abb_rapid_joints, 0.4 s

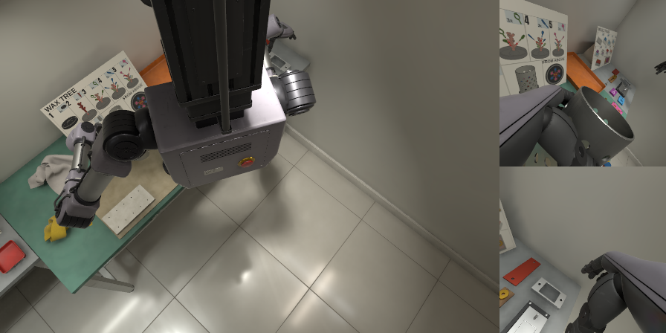R joints 23 9 79 -22 -77 55, 584 -423 273, 6 -1 -100, 56 -83 4, 96, tips 15 -12 123, 26 105 124, 5 106 125, -16 106 122, -40 102 103. L joints -19 42 107 91 -61 17, 323 267 221, -33 -82 -46, -91 16 38, 96, tips 15 10 123, 26 -106 124, 5 -102 126, -16 -102 122, -38 -95 106. Torso joints 694. Base. Camera -417 78 1432, 36 -15 -92, -31 -95 4
T_ROB_R: MoveAbsJ [23.2,8.8,78.9,-22.3,-76.8,55.5], vmax, fine, tool0;
T_ROB_R: g_MoveTo 96.0;
T_ROB_R: Set_thumb [15.0,-12.0,123.1];
T_ROB_R: Set_index [25.9,105.4,124.4];
T_ROB_R: Set_middle [5.0,106.3,125.3];
T_ROB_R: Set_ring [-16.1,106.2,121.7];
T_ROB_R: Set_little [-39.7,102.0,103.2];
T_ROB_L: MoveAbsJ [-19.1,41.9,106.9,90.7,-61.0,16.8], vmax, fine, tool0;
T_ROB_L: g_MoveTo 96.0;
T_ROB_L: Set_thumb [14.9,9.7,123.1];
T_ROB_L: Set_index [26.0,-105.7,123.7];
T_ROB_L: Set_middle [5.0,-101.9,125.6];
T_ROB_L: Set_ring [-15.7,-101.6,121.6];
T_ROB_L: Set_little [-38.3,-95.5,106.4];
Set_torso [693.7];
Set_base [0.0,0.0,0.0];

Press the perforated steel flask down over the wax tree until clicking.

T_ROB_L: MoveAbsJ [-19.2,40.5,105.8,107.7,-64.5,-0.5], vmax, fine, tool0;
T_ROB_L: g_MoveTo 83.7;
T_ROB_L: Set_thumb [13.9,-18.9,125.1];
T_ROB_L: Set_index [24.0,-80.3,128.5];
T_ROB_L: Set_middle [5.0,-83.3,125.5];
T_ROB_L: Set_ring [-14.8,-89.3,123.1];
T_ROB_L: Set_little [-38.4,-94.0,106.8];
Set_base [-0.1,-0.1,0.0];
